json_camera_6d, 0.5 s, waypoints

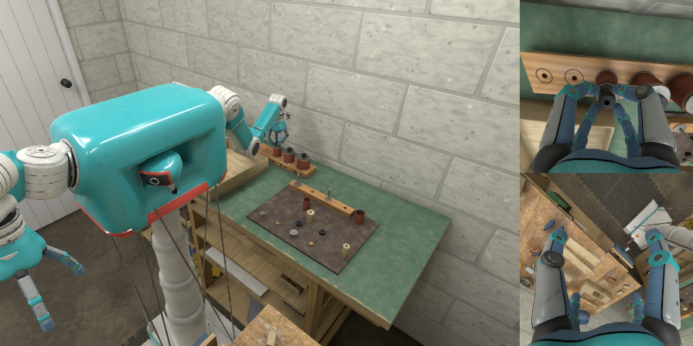R -365 194 506, -4 86 51, 68 -35 64, 126, tips 0 -73 123, 72 0 123, 0 72 123, -72 0 123. L 90 -157 1602, 2 82 58, 99 -10 10, 31, tips 0 22 123, 22 0 123, 0 -22 123, -22 0 124. Base. Camera 901, -1 -82 -58
{"right": {"position": [-0.365, 0.194, 0.506], "rotation": [-0.734, -0.376, 0.566, 0.678, -0.353, 0.644], "gripper": 0.126, "thumb": [0.000, -0.073, 0.123], "index": [0.072, 0.000, 0.123], "middle": [0.000, 0.072, 0.123], "ring": [-0.072, 0.000, 0.123]}, "left": {"position": [0.090, -0.157, 1.602], "rotation": [-0.135, -0.571, 0.810, 0.991, -0.098, 0.096], "gripper": 0.031, "thumb": [0.000, 0.022, 0.123], "index": [0.022, 0.000, 0.123], "middle": [0.000, -0.022, 0.123], "ring": [-0.022, 0.000, 0.124]}, "base": [0.000, 0.000, 0.000]}

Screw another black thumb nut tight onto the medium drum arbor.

{"right": {"position": [-0.365, 0.194, 0.506], "rotation": [-0.734, -0.380, 0.563, 0.678, -0.357, 0.643], "gripper": 0.126, "thumb": [0.000, -0.073, 0.123], "index": [0.072, 0.000, 0.123], "middle": [0.000, 0.072, 0.123], "ring": [-0.072, 0.000, 0.123]}, "left": {"position": [0.090, -0.157, 1.602], "rotation": [-0.125, -0.570, 0.812, 0.992, -0.089, 0.090], "gripper": 0.020, "thumb": [0.000, 0.015, 0.123], "index": [0.015, 0.000, 0.123], "middle": [0.000, -0.017, 0.123], "ring": [-0.021, 0.000, 0.124]}, "base": [0.001, 0.000, 0.000]}
